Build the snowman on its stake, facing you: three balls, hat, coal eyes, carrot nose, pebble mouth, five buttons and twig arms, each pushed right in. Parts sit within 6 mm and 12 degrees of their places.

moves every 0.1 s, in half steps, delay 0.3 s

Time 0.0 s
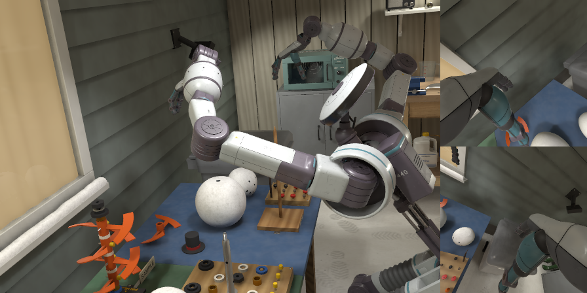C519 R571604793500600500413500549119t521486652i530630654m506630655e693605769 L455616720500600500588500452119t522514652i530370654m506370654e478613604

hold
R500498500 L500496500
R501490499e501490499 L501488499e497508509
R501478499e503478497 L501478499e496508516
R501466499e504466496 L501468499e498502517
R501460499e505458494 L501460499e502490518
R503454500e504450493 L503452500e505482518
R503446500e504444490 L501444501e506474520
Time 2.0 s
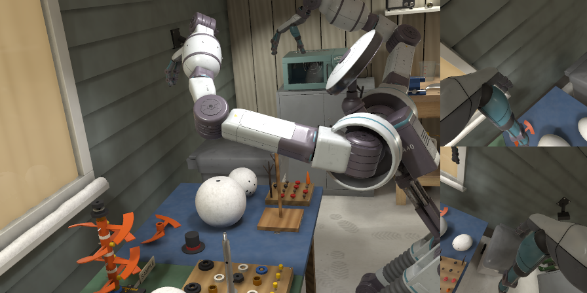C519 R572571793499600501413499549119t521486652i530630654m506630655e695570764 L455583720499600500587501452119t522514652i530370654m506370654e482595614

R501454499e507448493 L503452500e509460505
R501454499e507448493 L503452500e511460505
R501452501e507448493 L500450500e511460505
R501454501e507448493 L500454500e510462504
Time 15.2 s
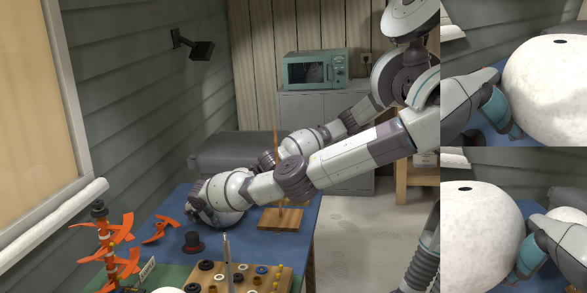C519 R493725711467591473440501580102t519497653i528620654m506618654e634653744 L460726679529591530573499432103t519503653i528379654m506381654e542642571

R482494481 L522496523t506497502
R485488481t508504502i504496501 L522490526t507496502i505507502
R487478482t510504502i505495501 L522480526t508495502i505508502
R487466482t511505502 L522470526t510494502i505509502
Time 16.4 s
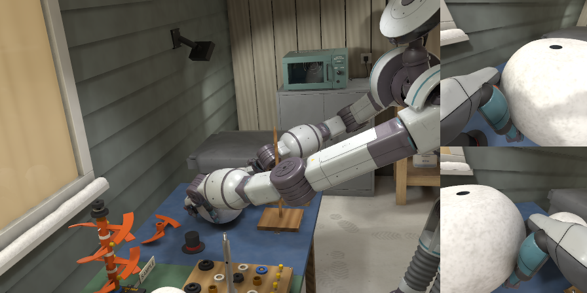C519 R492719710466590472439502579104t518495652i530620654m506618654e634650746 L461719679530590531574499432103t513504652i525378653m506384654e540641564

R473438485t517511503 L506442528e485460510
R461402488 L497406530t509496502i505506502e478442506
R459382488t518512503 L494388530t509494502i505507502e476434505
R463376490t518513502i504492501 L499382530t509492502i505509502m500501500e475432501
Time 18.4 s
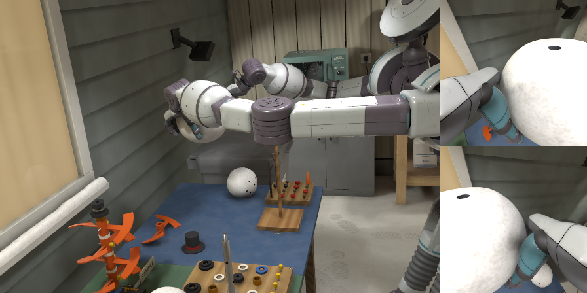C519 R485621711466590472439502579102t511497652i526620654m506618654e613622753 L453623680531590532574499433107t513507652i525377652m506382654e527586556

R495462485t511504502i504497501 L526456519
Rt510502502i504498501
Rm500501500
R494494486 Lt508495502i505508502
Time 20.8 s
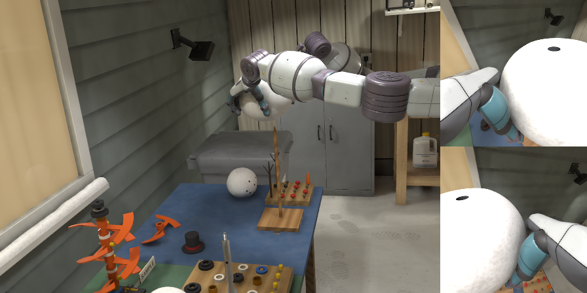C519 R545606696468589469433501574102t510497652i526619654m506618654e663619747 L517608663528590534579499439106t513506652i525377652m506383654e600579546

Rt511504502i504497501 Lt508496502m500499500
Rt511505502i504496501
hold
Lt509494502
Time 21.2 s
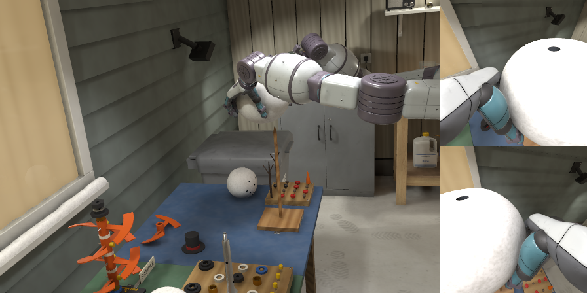C519 R544607696468590469433502574103t510496652i526620654m506618654e663619746 L515609663528589534579498439108t513507652i524376652m506383654e599579547

Rt511504502i504497501 Lt509493502i505508502
Rt511503502 Li505508503m500501500
R500496486507496496500i504498501 L529488522
R511504494507488496500t511502502 L547496523493498507500t508496502
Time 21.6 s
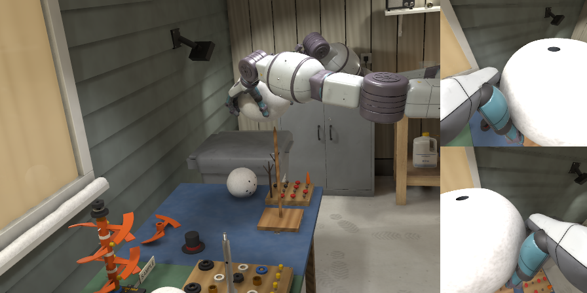C519 R544607696468590469433502574101t510497652i526619654m506618654e663619746 L516609663528590534579498439107t513507652i524377652m506382654e599579547

R520514502507482496500 L567506522493490507500i506508502m500499500
R524518504505478494500 L576512525493486507500t508496502
R521514501505480494500t511503502 L571508523495488506500
R513506495507486496500t511505502i504496501 L552500524495494506500t509494502
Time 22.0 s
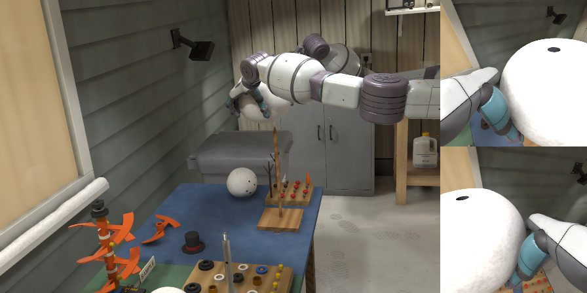C519 R546609698470590468429501570103t510496652i526620654m506618654e668618749 L519611663527590535582498443108t513508651i524376653m506383654e599578541

Rm500499500
Rt511506502
Rt511504502
Rt511503502 Lt509496502
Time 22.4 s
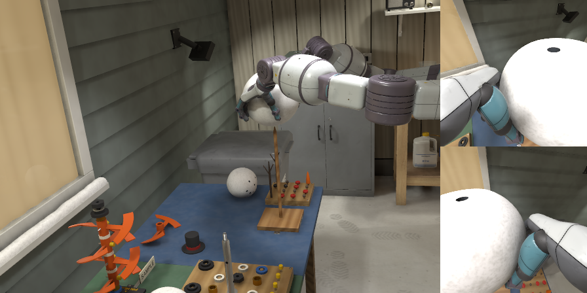C519 R550612700472590465423501564102t510497652i526620654m506618654e675616753 L526614664524590537587498451107t513507651i525376652m506382654e599577534

R502502483500498497500i504497501m500501500 L527484520489506509500
R505516483490498499500i503497501 L530484520479506511500t508497502i503507502e505450535
R508528486490498499500t511503502 L532494525476506511500t504498501i502503501
R508534491496496499500t511502502i503498501m500501500 L533510529t500499500i501500500
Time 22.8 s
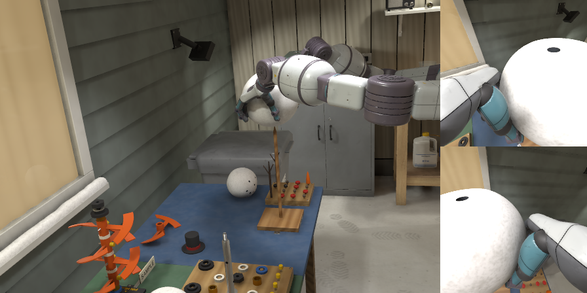C519 R549612700472589464423502564102t510496652i526620654m506617654e676616753 L525614663524590537587497450108t513507651i525376652m506382654e599577534

R505534491t511501501i503499501m500501500 L529526527490504507500t500499500i501500500m500499500
R500532486i503499501 L523532522i502501501
R497538486507496496500t513503502i503498501 L520540516495502506500t505500501
R495554487506494497500t516505503i504496502 L520556516495500506500
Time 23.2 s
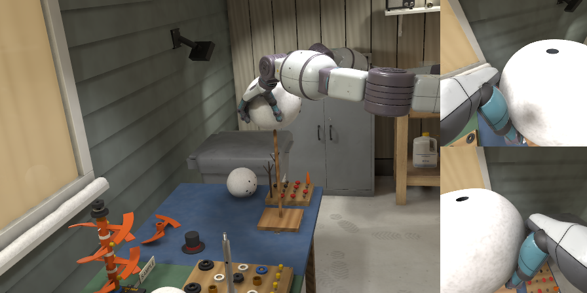C519 R551620700471586457422506563104t509495651i525621653m506618654e683616755 L527618665522593529587495451111t508507650i522372651m505381654e599574537

R496576493504494498500t519506503i505493502 L523576516496498504500t509499502i505509503e497520506
R496588493503492500500t521508503i506491502 L523592516497498503500t518494504i510515506e497526506
R496596493503492500500t524510504i507490503 L524602515497496503500t518490505i510517506m502502501
R494600489501492501500t525511504i507489503 L523606516497496503500t516486505i509519506m502504500
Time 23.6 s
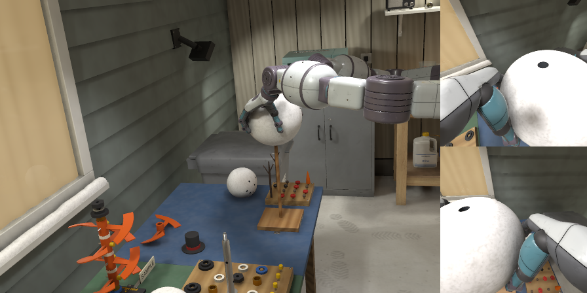C519 R550633700474587458421506561110t509492651i524625653m506619654e686618755 L528630664520594528588495453115t504509650i520367649m504380654e599578536

R493604487501492501500t526512503i507488503 L525610518499496501500t513481505i506522506m501505500e497546511
R491606486501490501500t518510503i507491502 L525614518499496501500t513478505i506523506e499548513
R488602483501490501500t510511503i505492502m500498500 L525614518500496503500t513480504e499548516
R490598482501492501500t507514503i504491502m500497500 L525612518500496503500t513483504i506521505e501550520
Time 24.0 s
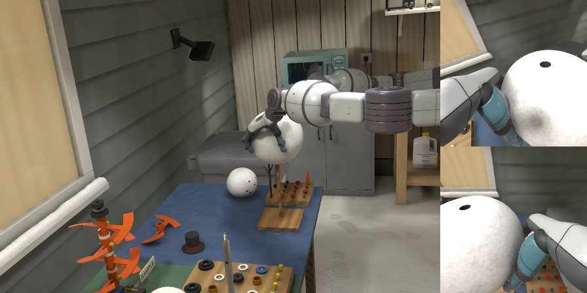C519 R550654701477587457418506557110t514491651i526624653m506618654e691622755 L529651664518594528590495458113t508509651i524367650m506383654e598587536

R490598482503492503500 L525612518500496500500t513485504i506519505e502554524
R491600483503490503500t510512503i505490503 L523610519500496500500t513488503i506517504m500499500e505556527
R491598483502490504500t512510503i506490503 L523606519500496500500t513490503i506516504m500498500e506558528
R492596482502490504500t512508503i506491503m500501500 L523602519500496503500t513491503i505515504e508558529
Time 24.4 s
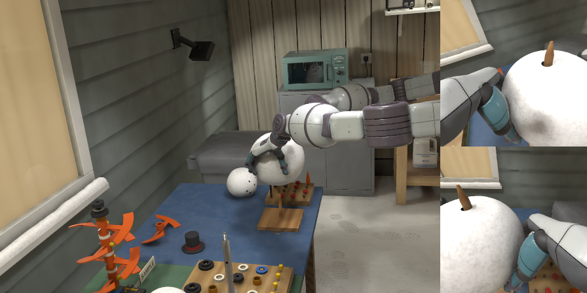C519 R549677702480587456415507552109t510492651i524626652m506616654e692630753 L530674663516594529593496463108t508505651i524369651m505385654e599598537

R492600482502490504500t513507503i506491503 L526604519501496501500t513493503i506513504m500498500e509562531
R492600482503490503500t513506503i506491503 L523604519500496500500t513494503i506512504m500498500e512564534
R492590482501490501500i506491503 L522594521500496500500t513494503e512560534
R492572482500492503500t513507503i506490503 L520578522501498501500e515558528
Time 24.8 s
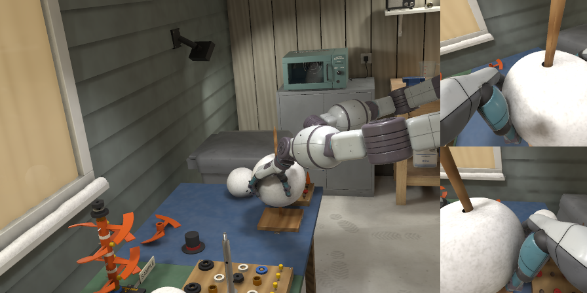C519 R547700702482587455412506548109t508493651i524628652m506617654e691639749 L531697662514595529595496468109t508506651i524370651m505383654e600610540

R495542482502494504500t513509503i506489503 L520546522501500501500t513490504i506514504m501500500e513546521
Rt513512504i505488503m500499500 L520524519t513486504i505516504m501501500
R498516479 Lt512485504i504517504m500502500
Rt511509503 Li504518505m500502500
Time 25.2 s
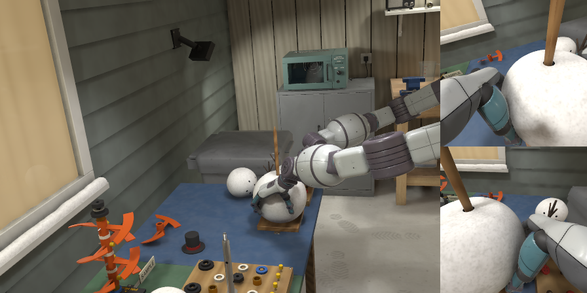C519 R547714703483587454410505544111t509492651i525629652m506617654e690646745 L531712662513594531596496471113t509509651i525369651m505382654e603620543

Rt511508503i504489503
Rt511507503i504491503m500501500 Lt511490503i505514504m500499500
Rt511506503 Lt511492503i505513504
Rt507504502i503494502 Lt511493503m500498500
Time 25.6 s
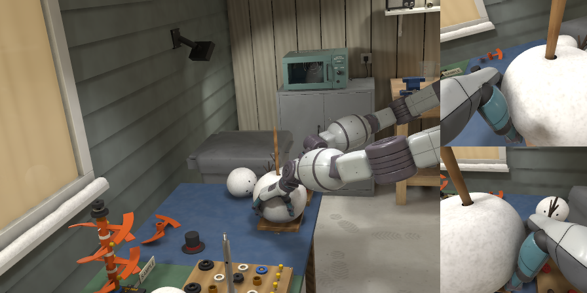C519 R547716702483587454410505544109t511492651i525628652m506616654e690647745 L532714662514594531596496472108t510505651i525371652m506384654e603622543

R494504480t502502501i501498501m500499500 L512500525t511493503
R494506480t511508503i504490503 L511500524t511491503
Rt511512504i505487504m500497500 L511500524t511487503i504515503m500501500
R497504483t512515504i505484504 Lt511484504i504516504m500502500
R498508487 L509502520
R500510492t510514504i504486504 L509504514t511486504
